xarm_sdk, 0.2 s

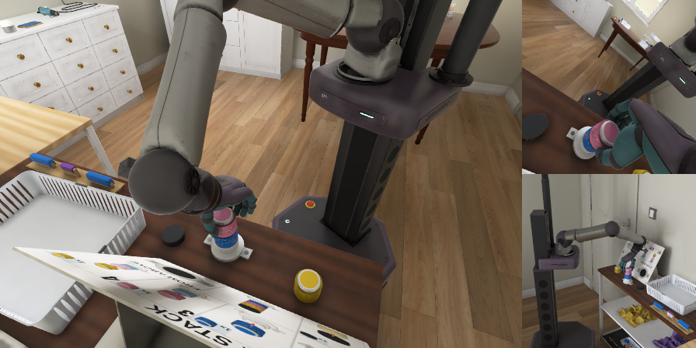R 509 30 97, 0 0 -100, -92 -40 0, 47, tips 16 15 125, 21 77 126, 4 76 126, -12 77 122, -28 80 110. Base. Camera 671 338 525, -48 -57 -67, -76 65 -1
arm.set_servo_cartesian([508.8, 29.5, 97.4, -180.0, 0.1, -66.6])
arm.set_gripper_position(417)
arm.move_thumb(15.5, 14.6, 124.6)
arm.move_index(20.8, 77.1, 125.6)
arm.move_middle(4.0, 76.5, 125.5)
arm.move_ring(-12.2, 76.8, 121.7)
arm.move_little(-27.7, 80.2, 109.6)
base.move(0.0, 0.0, 0.0)

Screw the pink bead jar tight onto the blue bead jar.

arm.set_servo_cartesian([509.0, 28.8, 96.9, -180.0, 0.1, -66.9])
arm.set_gripper_position(392)
arm.move_thumb(14.6, 13.4, 124.6)
arm.move_index(20.8, 74.8, 125.1)
arm.move_middle(4.0, 71.6, 125.5)
arm.move_ring(-12.2, 71.9, 121.7)
arm.move_little(-27.7, 77.2, 109.6)
base.move(-0.1, 0.0, 0.0)
